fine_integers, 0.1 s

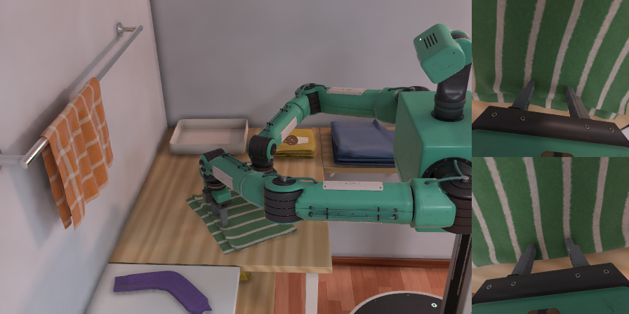R 550 -155 798, 0 0 -100, 52 -85 0, 57. L 690 -69 798, 0 -1 -100, -52 85 0, 58. Base. Camera 458 1233 1807, 11 -85 -51, -99 -9 -6
54987,-15512,79803,-30211,-8566,57,5657,68954,-6872,79796,8545,-30203,76,5768,0,0,0

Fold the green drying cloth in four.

54911,-15540,79270,-30209,-8564,41,5657,68988,-6888,79208,8545,-30213,76,5768,-1,-1,-1
